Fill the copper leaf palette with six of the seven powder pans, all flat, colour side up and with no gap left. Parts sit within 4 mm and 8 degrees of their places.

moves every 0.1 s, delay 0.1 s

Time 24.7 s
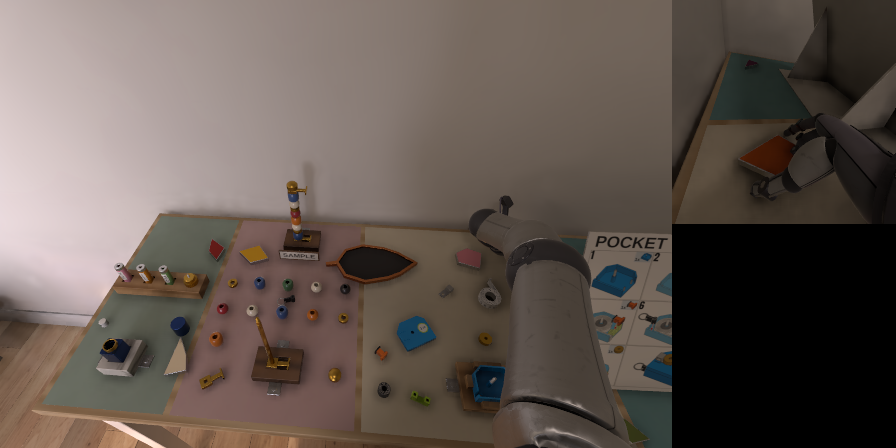C546 R615664374538583542574500433051t513496604i513582605m505537562r491534555e565589309 E478546

R499504499
R499505499t499501500
R499499500
hold
Rt497501501i499499501
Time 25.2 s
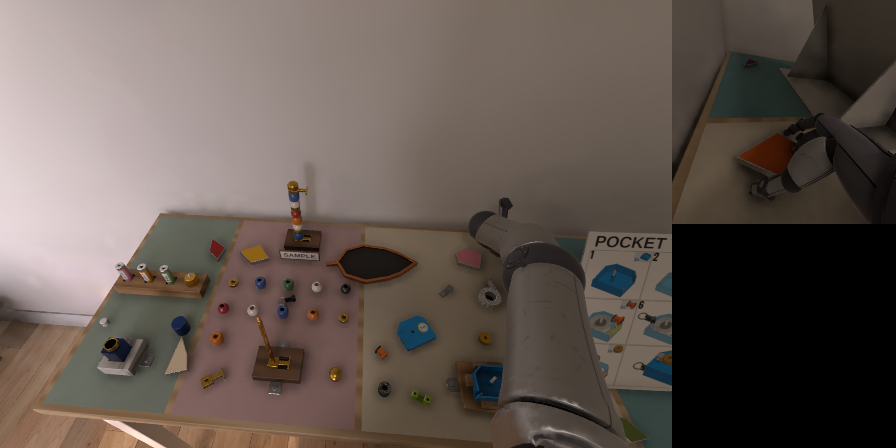C546 R615664375538583542575500433051t514496604i513582605m505537562r491534555e565590310 E478546

Rt497501501
hold
hold
R498498498t499505500i500495500
R498497497t499510499i500490499
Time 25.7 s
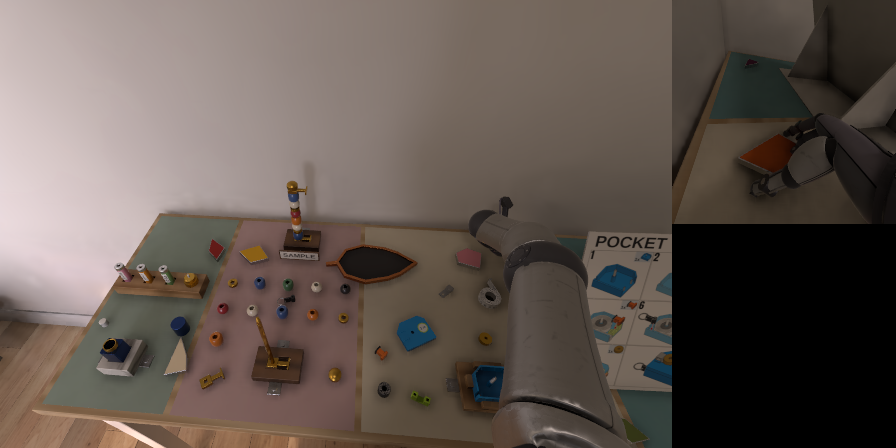C546 R615664374538583542574500433050t513497605i513582606m505537562r491534555e565590310 E478546

Ri500490499
Rt499509499i500491499
Rt500504500i500495500
Rt500502500i500497500
Rt501507500i501493500m500500498r500500498
Rt501510500i501490500m500500497
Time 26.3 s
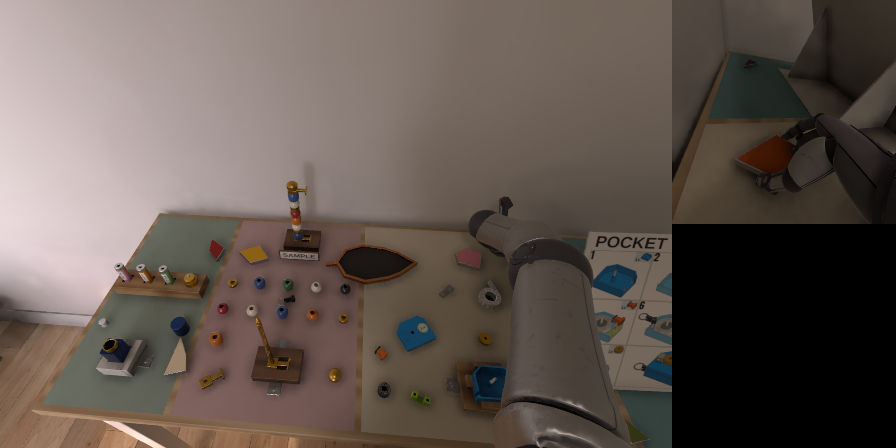C546 R615664374538583542575500433035t513506604i513571605m505537561r491534554e565588309 E478546

Rr500500497
Rt500511500i500489500m500500497
Rr500500498
Rm500500497r500500498
R499496499i501490499r500500498
R499492498
R498484498500499500500m500500498r500501498
R495477498
